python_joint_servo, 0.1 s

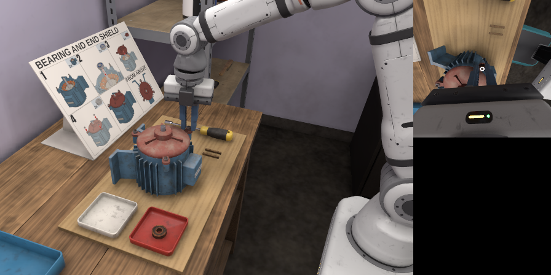R joints -2 19 101 0 61 73, 565 18 155, -1 0 -100, -95 -32 1, 14. Torso joints 395. Camera 227 622 602, 35 -74 -57, -89 -46 5
arm.servo_j([-0.035, 0.338, 1.755, 0.001, 1.059, 1.274])
arm.gripper.move(0.014)
torso.move(0.395)

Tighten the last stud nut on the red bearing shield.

arm.servo_j([-0.037, 0.335, 1.757, -0.005, 1.059, 0.747])
